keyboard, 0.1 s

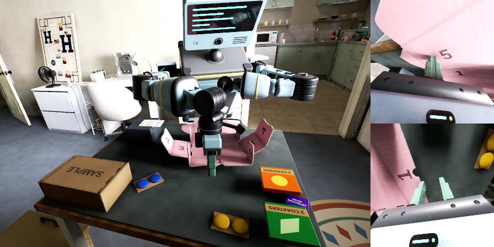R 58 369 452, 0 99 -11, -4 -11 -99, 35. L 75 392 798, -48 85 -23, 62 15 -77, 0. Base. Camera 419, -3 43 90, 100 6 0

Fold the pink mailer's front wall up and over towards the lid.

R> a1 r6 w7 i1 z4
